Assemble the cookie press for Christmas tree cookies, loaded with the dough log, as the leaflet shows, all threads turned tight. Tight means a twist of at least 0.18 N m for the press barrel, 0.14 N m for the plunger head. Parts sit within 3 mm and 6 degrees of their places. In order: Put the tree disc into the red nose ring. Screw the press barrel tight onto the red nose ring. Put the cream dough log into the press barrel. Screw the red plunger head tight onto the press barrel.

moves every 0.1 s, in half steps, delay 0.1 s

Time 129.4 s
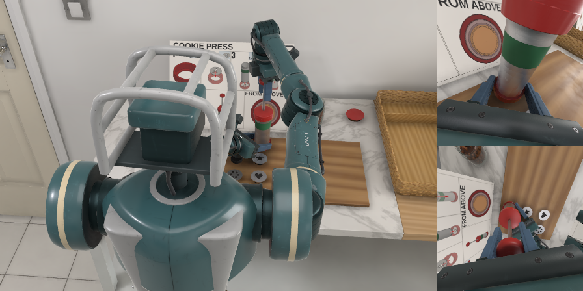C543 R528731558500600499506499400035e544688486 L530778559570543557563501423059e440743473

R500500502506610499500
R502500502506612499500
R502500502504604499510
R499500504502564498500
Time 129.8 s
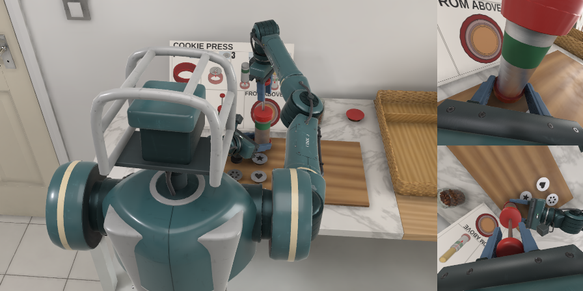C543 R528731558500600499431499428035e544689486 L529778559569544557563500423059e440743473

R500500502502522498500
hold
hold
hold
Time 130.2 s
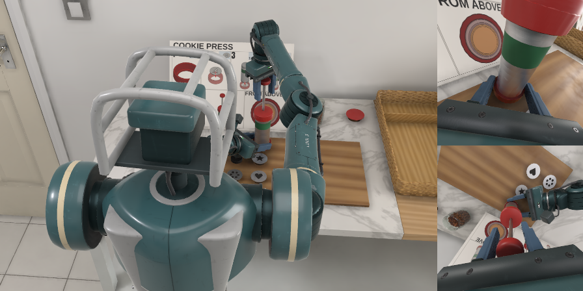C543 R528731558501600500418500442045e544689486 L529778559569544557563500423059e440743473

R500500502500454500500
R500500502500410500500
R500500500498396500500
R498500500498396500500
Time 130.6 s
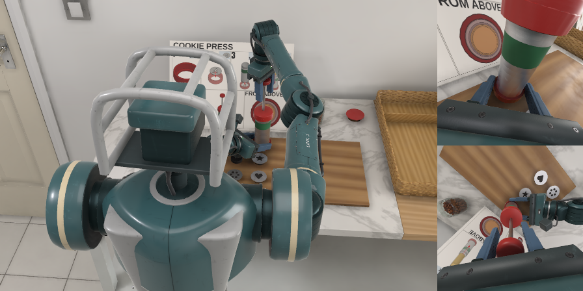C543 R528731559501600501450501413045e545689486 L529778559569544557563500423059e440743473

R498500500498396500500
R500500500496396499500
R502500500496396499500
R500500500498396500500
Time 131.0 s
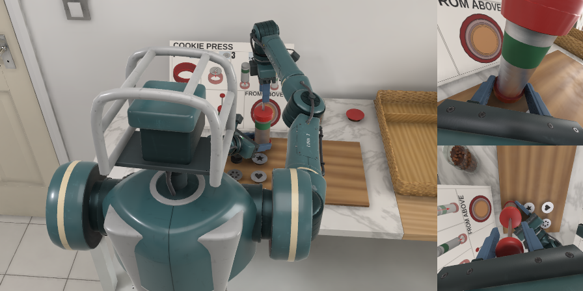C543 R528731559500600500526500403045e544688486 L529778559569544557563500423059e440743473

R500500500498396500500
R500500500498396500500
R500500500498396500500
R500500500498396500500
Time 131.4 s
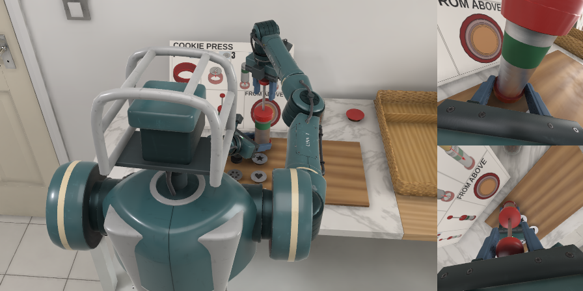C543 R528731558500600500587500451045e545688486 L529778559570544557563500423059e440743473

R500500500498396500500
R500500500498398500500
R500500500498398498500
R500500500498396498500
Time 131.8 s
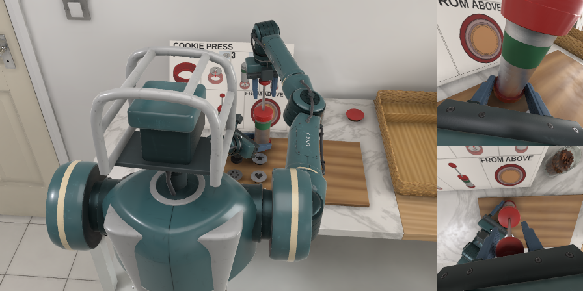C543 R528731558500600500597500526045e546687486 L529778559569544557563500423059e440743473

R500500500496396499500
R500500500496396499500
R500500500498396500500
R502500500498396500500
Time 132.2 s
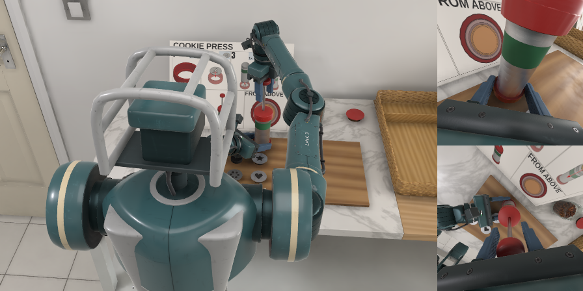C543 R528731558501600500549499587045e546687486 L529778559570544557563500423059e440743473

R500500500498396500500
R498500500496396499500
R500500500496396499500
R500500500498396500500
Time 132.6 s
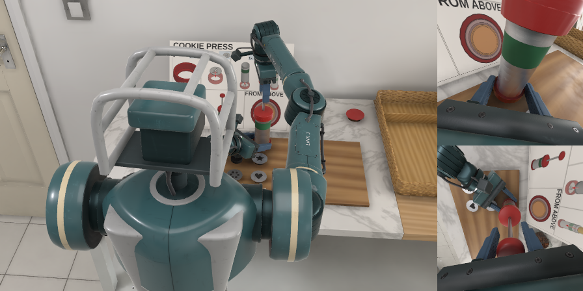C543 R528731558500600500473500596045e545686486 L529778559570544557563500423059e440743473

R500500500498396500500
R500500500498404500500
R500500500498440500500
hold
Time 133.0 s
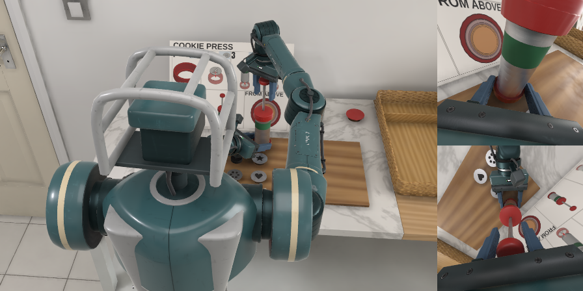C543 R528731559500600501416500554045e546686486 L529778559570544557563500423059e440743473

hold
R500500500500500500479
hold
hold
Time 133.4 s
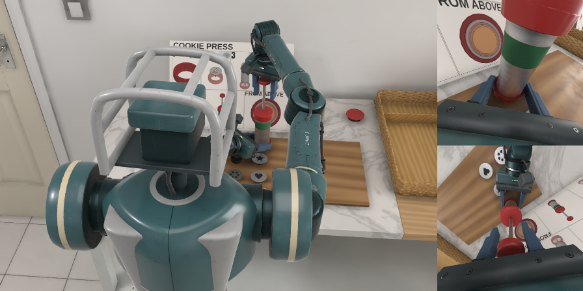C543 R528731558500600500414500551040e546686486 L529778559570544557563500423059e440743473

R500500500
R500500500500508500500
R500500500502542500500
R500500500502580500500
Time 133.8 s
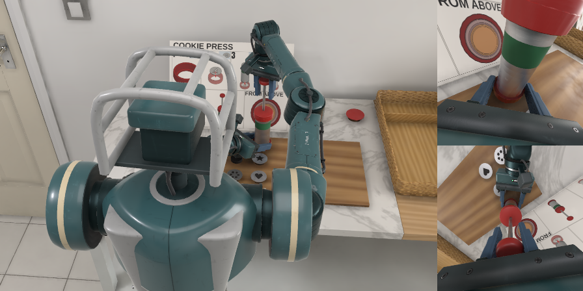C543 R528731559500600500417500556035e546686486 L529778559570544557563500423059e440743473

R500500500502598500500
R500500502504600501500
R500500502504600501500
R500500502504602501500
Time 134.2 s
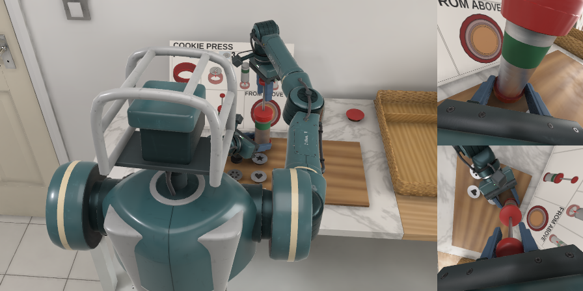C543 R528731558501600499475501597035e544686486 L529778559569544557563500423059e440743473

R500500502506602501500e508510502
R499500504506600501500
R501500504506600499500
R502500502504602499500
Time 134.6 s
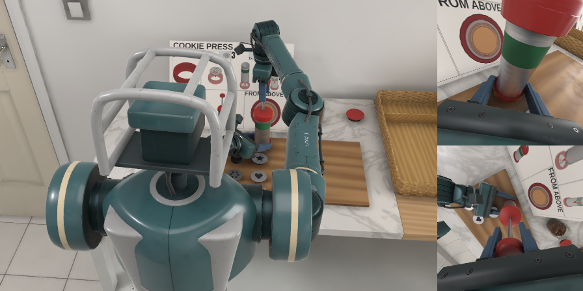C543 R528731558500600499549501587035e544687486 L529778559570544557563500423059e440744473

R500500502504602499500
R502500502504602499500
R502500502504600499500
R502500500504600499500
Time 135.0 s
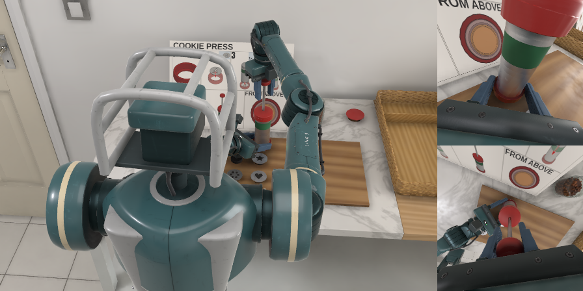C543 R528732558499600500596501528035e545688486 L529778559570544557563500423059e440743473

R502500500502602498500
R500500500502598498500
R500500500502586498500
R500500500502570498500
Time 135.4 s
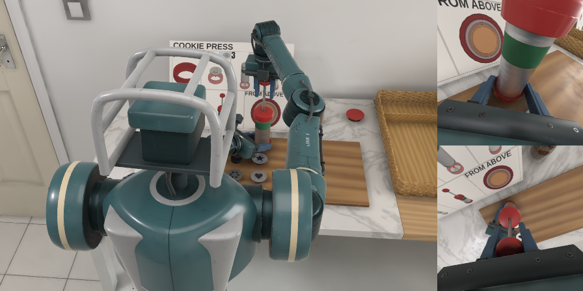C543 R528732559500600501590500456035e545688486 L530778559570544557563500423059e440743473

R500500500500554500500
R500500500500542500500
R500500500500524500500
hold
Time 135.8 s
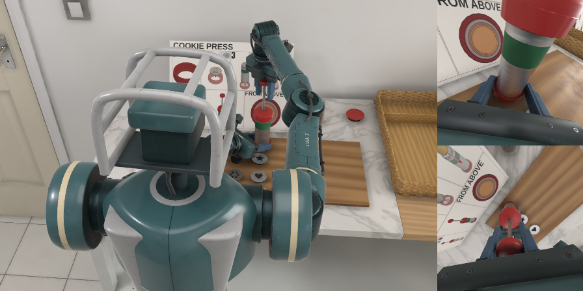C543 R528732559501600500568500427035e545688486 L529778559570544556563500422059e440743474

hold
R498500500500502500519 L500500502500498500516
hold
hold
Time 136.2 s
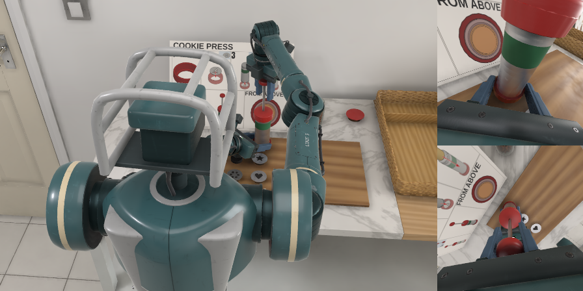C543 R528732559501600500567500426043e545688486 L529778559570544556563500422065e440743474

hold
R500498500 L498500498
R500488500 L493496492
R500474500 L484490487
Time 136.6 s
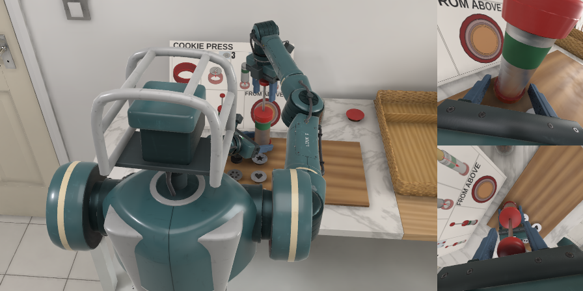C543 R528731559501600500567500426054e544687486 L529778559570544557563500422075e439745473

R500448498 L468478477
R499428496 L450468465500500502495
R498428489508492493500 L434454462492508511500
R498444479515484487516 L430446463484516519500
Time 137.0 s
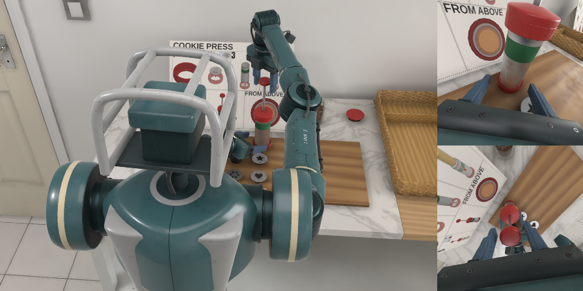C543 R528719558501600501568500426054e544681486 L521772553569546556563500422070e427751469

R503472474518478481500e579514484 L441452469483516521500
R502496470523476480500 L452462478488514518500
R499506467525472481500 L461470484491512514500
R498508463529468480500 L472478488492510511500
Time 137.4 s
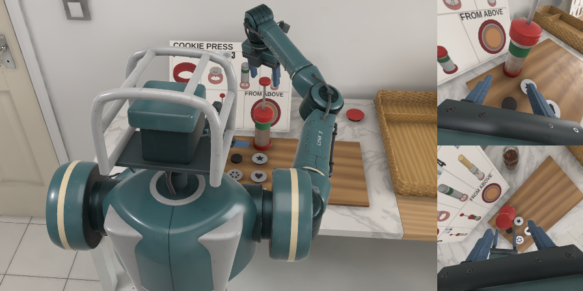C543 R528714552514597518579500439070e561684482 L508762547567560544554500416070e416747474

R496508460533466480500 L483486492494506507500
R495506458534466483500
R491504457536464485500
R490504459537464487500
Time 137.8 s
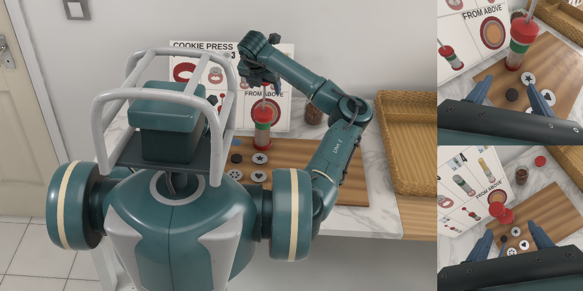C543 R527714543520586547592501460070e576688474 L504760546566564539551500414070e414745476

R490504459535466489500
R489502463530472492500
R490502471526478495500
R494502482517484497500
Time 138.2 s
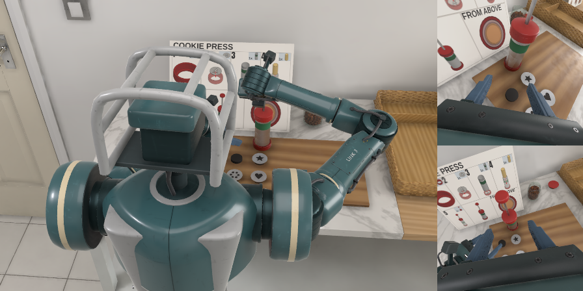C543 R525715535512569571598500483070e586692466 L505760546566564539551500414070e414745476

R498500491508490500500
R499500496
hold
hold
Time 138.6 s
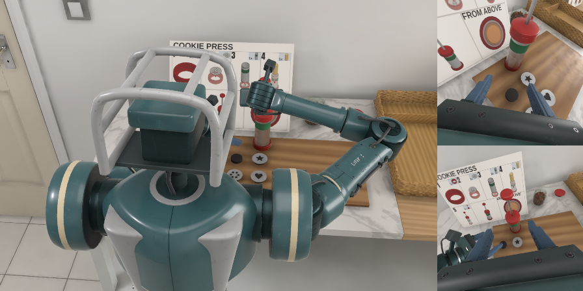C543 R525715533508564576599500489070e588693464 L505760546566564539551500414070e414745476

hold
hold
hold
hold
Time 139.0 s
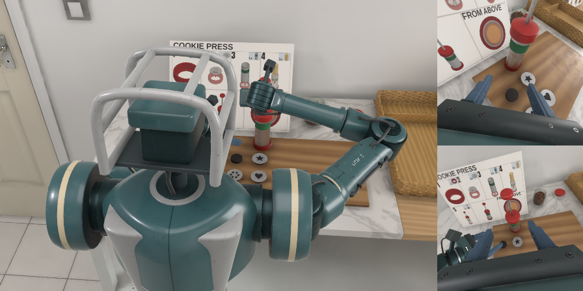C543 R524715533508564576599500489070e588693464 L505760546566564539551500414070e414745476

hold
hold
hold
hold
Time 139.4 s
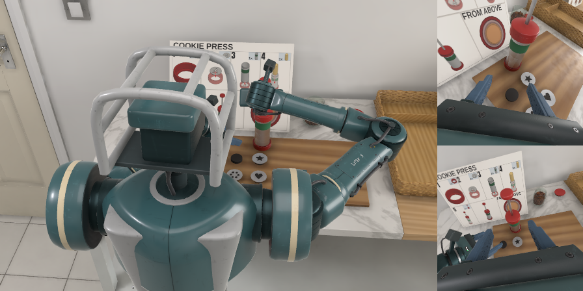C543 R524715533508564576599500489070e588693464 L505760546566564539551500414070e414745476

done
